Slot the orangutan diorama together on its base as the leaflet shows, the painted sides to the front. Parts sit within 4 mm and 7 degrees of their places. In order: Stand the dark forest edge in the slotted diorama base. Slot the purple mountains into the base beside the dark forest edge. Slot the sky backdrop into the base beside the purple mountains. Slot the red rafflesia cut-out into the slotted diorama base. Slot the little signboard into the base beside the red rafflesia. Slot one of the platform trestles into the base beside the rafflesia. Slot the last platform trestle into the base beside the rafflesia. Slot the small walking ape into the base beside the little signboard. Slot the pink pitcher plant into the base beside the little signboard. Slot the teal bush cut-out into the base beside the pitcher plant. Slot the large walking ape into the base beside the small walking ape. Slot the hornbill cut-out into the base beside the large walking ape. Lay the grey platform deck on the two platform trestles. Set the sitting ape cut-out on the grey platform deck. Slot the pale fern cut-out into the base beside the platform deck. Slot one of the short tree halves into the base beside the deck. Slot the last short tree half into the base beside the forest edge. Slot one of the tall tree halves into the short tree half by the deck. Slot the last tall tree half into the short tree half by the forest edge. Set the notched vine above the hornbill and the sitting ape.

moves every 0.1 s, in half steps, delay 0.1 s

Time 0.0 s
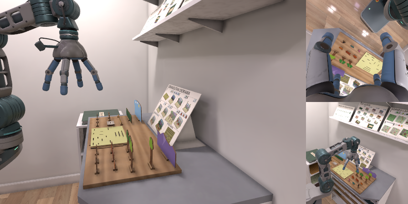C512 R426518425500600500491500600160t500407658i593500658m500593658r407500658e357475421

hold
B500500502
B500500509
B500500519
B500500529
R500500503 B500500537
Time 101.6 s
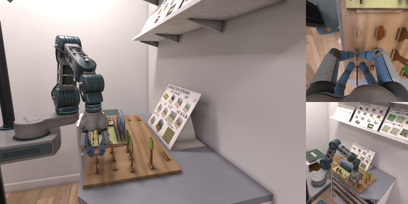C512 R442581428500600500588500452028t500477657i524500657m500524657r476500657e402480476

R500502500
R500510500
R501520501
R501524501
R500522500
R500514500
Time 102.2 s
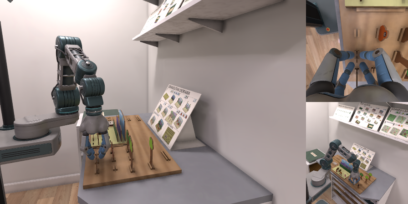C512 R442585428500600501588500452028t500477657i524500657m500524657r476500657e403481475

hold
hold
Rt500505500i496500500m500495500r505500500
hold
Rt500505500i496500500m500495500r505500500
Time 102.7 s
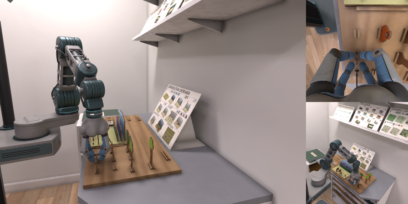C512 R442587428500600500588500452024t500479658i522500657m500522658r478500657e404482474

Rt500505500i496500500m500495500r505500500
Rt500505500i496500500m500495500r505500500
Rt500505500i496500500m500495500r505500500
Rt500505500i496500500m500495500r505500500
Ri496500500m500497500r505500500
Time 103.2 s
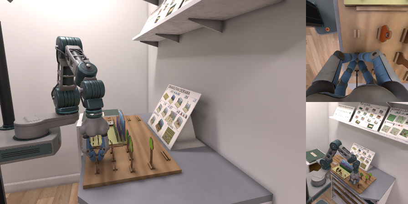C512 R442587428500600500588500452011t500486658i517500657m500516658r485500658e404482474

Rt500500499i495500500m500500499r501500499
Rt500504498i496500498m500494497r505500497
Rt500508495i490500494m500486493r512500493
Rt500513493i484500490m500481489r518500490
Ri484500490m500481490r518500490
hold
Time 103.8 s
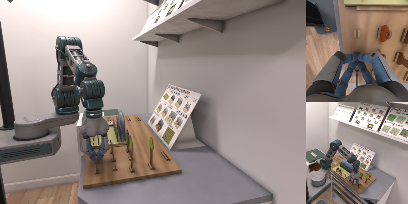C512 R442587428500600500588500452006t500488657i513500656m500513657r488500657e404482474

Rm500483490
hold
hold
R500484500
R499466504
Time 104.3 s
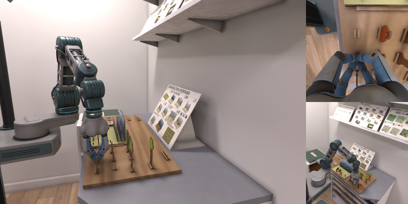C512 R442586428500600500588500452005t500488657i513500656m500513657r488500657e404482474

R489448523
R479440546
R467448573
R459464590
R456484599
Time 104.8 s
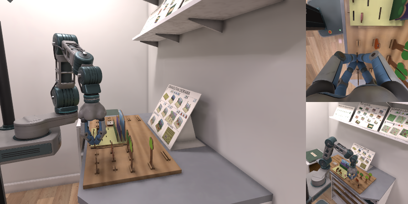C512 R437574439501600500588500452005t500488657i513500656m500513657r488500657e395477486

R455500600
R459520590
R465534577
R479540549
R489534523
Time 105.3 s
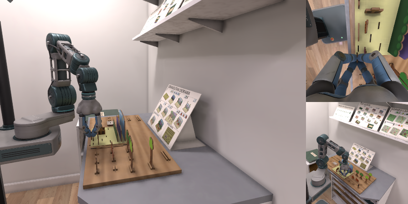C512 R426577463500600500588500452005t500488657i513500656m500513657r488500657e380475502

R497520506
hold
R500500500
R500500500
hold
R504504501
R507506501499500499500
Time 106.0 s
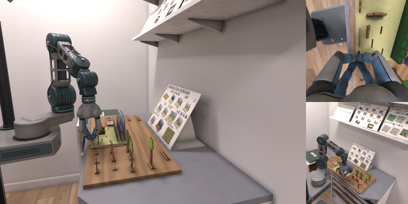C512 R425581464500600500588500452005t500488657i513500656m500513657r488500657e380475502

R510508501
R507508501
R503510500
R500510500
R500512500
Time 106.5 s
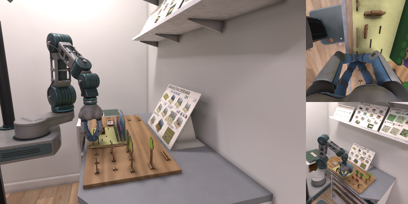C512 R427583464501600500588499452005t500488657i513500656m500513657r488500657e381475501

R500512500
R500512500
R500508500
R500504500
hold
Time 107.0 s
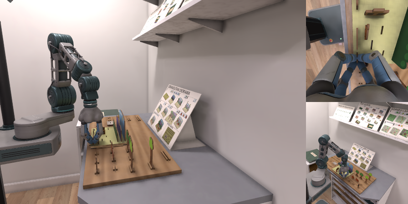C512 R427586464501600500588499452005t500488657i513500656m500512657r488500657e383475500

hold
R497500500t500505497i493500496m499491495r509500495
R496500499t500499500i500500501m500500501r499500500
Rt500498500i502500500m500502500r498500500
Rt500496500i504500500m500504500r496500500
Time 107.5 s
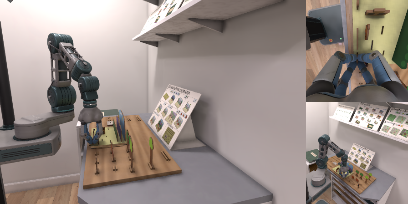C512 R427586464501600500588499452006t500488657i514500656m500513657r488500657e383475500

Rt500494500i506500500m500506500r494500500
Rt500493500i508500500m500506499r493500500
Rm500506500
Rt500498501i501500501m500502500r498500501
hold
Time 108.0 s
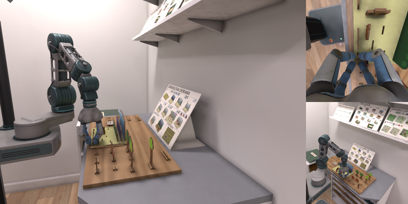C512 R426586464501600500588499452021t500480657i522500657m500520657r480500657e383475500

hold
R500486500
R501470499
R508452491
R521442478504500501500t500497499i503500500m500503500r497500499
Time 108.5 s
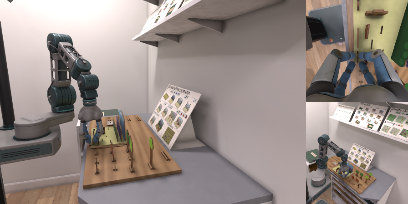C512 R427583464501600500588499452022t500479658i520500658m500521657r480500658e381475501

R540444458509500503500
R559454438513500504500t500497500
R570470426514500505500r498500500
R574484422514500505500
R574498422514500502500e585528404
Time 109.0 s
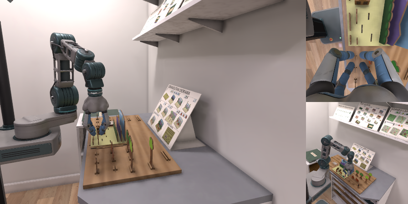C512 R438570453498600507588505452028t500476657i523500658m500523657r477500657e391476492

R571508422514500502500e579534402
R563524430511500503500e572538409
R555538442510500501500
R533540465507500501500
R515534484
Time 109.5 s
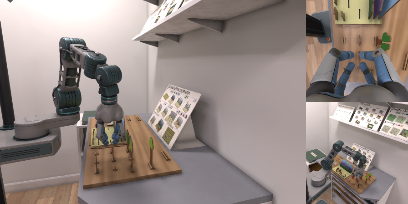C512 R454572436494598518587514453028t500476658i523500658m500524657r477500657e411484469

R504520496
hold
R500500500
hold
R500502500
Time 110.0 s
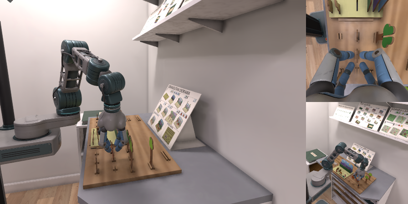C512 R458578432494598520587515454028t500476658i523500658m500524657r477500657e414486465

R500510500
R500520500
R500526500
R500526500
R500516500
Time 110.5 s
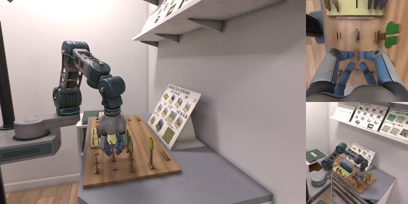C512 R458582432494598520587515454028t500476658i523500658m500524657r477500657e415487464

hold
hold
Rt500505500i495500500m500495500r504500500
hold
Rt500506500i495500500r505500500
Rt500506500i495500500m500495500r505500500
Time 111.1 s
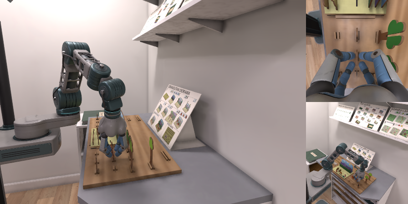C512 R458584432494598520587515454021t500480658i520500658m500520657r479500657e415488464

Rt500506500i495500500m500495500r505500500
Rt500506500i495500500m500495500r505500500
Rt500506500i495500500m500495500r505500500
Rt500501499i500500499m500495500r505500500
Rt500503499i497500499m500498500r501500500
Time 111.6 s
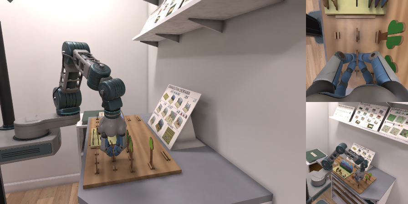C512 R458584432494598520587515454009t500487659i515500658m500515658r485500658e415488464

Rt500507496i490500495m500492495r507500496
Rt500512494i483500491m500486491r513500492
Rt500514492i480500489m500481488r518500489
Rm500483490r516500490
Ri482500490
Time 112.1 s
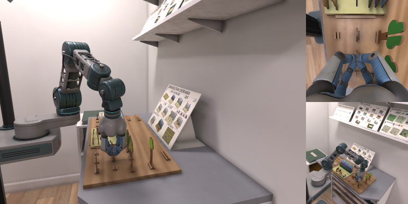C512 R458584432494598520587515454005t500489657i513500657m500512657r488500656e415488464

Rt500512494r515500491
hold
hold
R500484500
R497466503
R492444517
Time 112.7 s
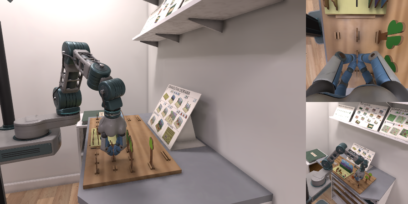C512 R458583432494598520587515454005t500489657i513500657m500512657r488500656e415488464

R483430536
R471436563
R458452585
R455474597
R453490602
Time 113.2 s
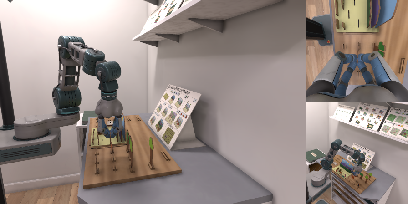C512 R452568445494598519587514454005t500489657i513500657m500512657r488500656e405480476

R453506602
R453518599
R457534589
R464544573
R479544546
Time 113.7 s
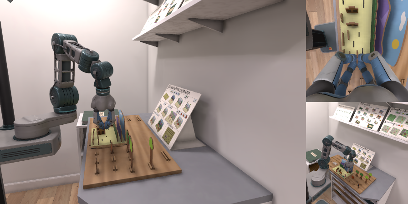C512 R439570470494598519587514453005t500489657i513500657m500512657r488500656e390476494

R489536523
R497522506
hold
R500500500
hold
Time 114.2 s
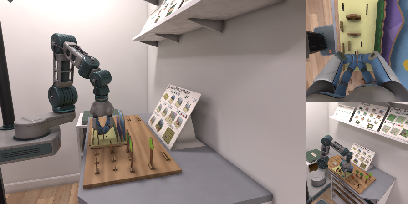C512 R436578477494598520587515454005t500489657i513500657m500512657r488500656e389476496

Rm501484491r514499492
R497502500
R492504500499500499500
R489506500
R492506500500498497500
R497508500
R499510499
